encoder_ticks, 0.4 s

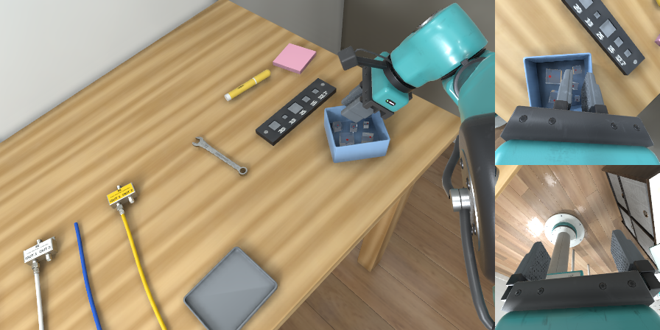R joints -6 25 113 -27 48 25, 561 -282 229, 0 0 -100, 0 -100 0, 94. L joints -26 77 62 -63 68 -55, 793 -38 68, 29 54 -79, 88 -47 0, 17. Camera 386 229 596, 57 -7 -82, -32 -94 -15
1985,2331,3332,1736,2591,2335,94,1750,2926,2758,1333,2824,1418,17

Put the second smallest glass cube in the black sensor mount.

1985,2331,3332,1736,2591,2335,94,1760,2956,2754,1310,2809,1437,17
